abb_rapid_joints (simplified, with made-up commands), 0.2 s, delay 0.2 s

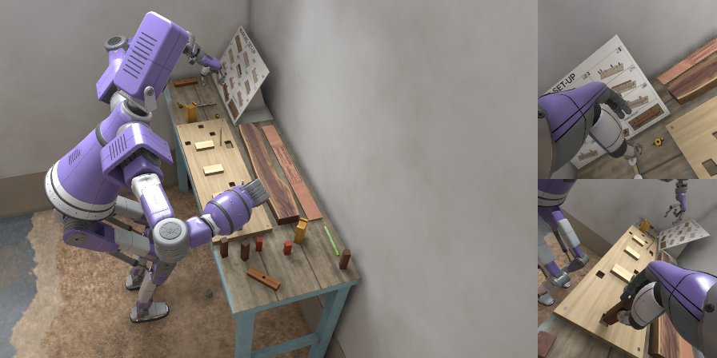R joints 70 88 -38 115 122 -75 -68, 373 -297 903, 0 0 -100, 0 100 0, 17, tips 16 30 124, 23 62 125, 6 62 125, -10 43 56. L joints -8 85 54 123 76 -72 31, 453 374 971, 0 0 -100, -100 0 0, 54, tips 15 -12 124, 24 -81 125, 6 -81 125, -10 -40 66. Torso joints 344. Base. Camera 56 -1259 2107, 28 64 -72, 94 -33 7
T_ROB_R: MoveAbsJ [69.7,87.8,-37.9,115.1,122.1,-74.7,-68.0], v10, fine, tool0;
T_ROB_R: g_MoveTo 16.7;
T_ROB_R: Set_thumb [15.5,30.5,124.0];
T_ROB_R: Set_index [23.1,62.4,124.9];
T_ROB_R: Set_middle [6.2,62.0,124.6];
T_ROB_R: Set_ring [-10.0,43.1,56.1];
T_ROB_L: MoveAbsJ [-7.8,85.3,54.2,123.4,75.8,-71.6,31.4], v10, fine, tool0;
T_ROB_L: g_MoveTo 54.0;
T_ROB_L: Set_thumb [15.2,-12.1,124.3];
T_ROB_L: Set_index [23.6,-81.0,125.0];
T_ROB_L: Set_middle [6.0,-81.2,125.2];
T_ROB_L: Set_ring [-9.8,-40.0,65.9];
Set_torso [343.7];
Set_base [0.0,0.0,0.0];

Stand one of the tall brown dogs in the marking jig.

T_ROB_R: MoveAbsJ [69.6,87.1,-38.0,114.8,121.7,-75.3,-68.9], v20, fine, tool0;
T_ROB_R: g_MoveTo 2.3;
T_ROB_R: Set_thumb [16.1,50.4,117.3];
T_ROB_R: Set_index [21.8,53.1,121.7];
T_ROB_R: Set_middle [5.7,52.1,120.5];
T_ROB_R: Set_ring [-10.0,43.2,56.1];
T_ROB_L: MoveAbsJ [-7.8,85.3,54.2,123.5,75.8,-71.6,31.4], v10, fine, tool0;
T_ROB_L: Set_index [23.6,-81.2,125.1];
T_ROB_L: Set_ring [-9.8,-40.2,65.4];
Set_base [-0.1,-0.1,0.0];
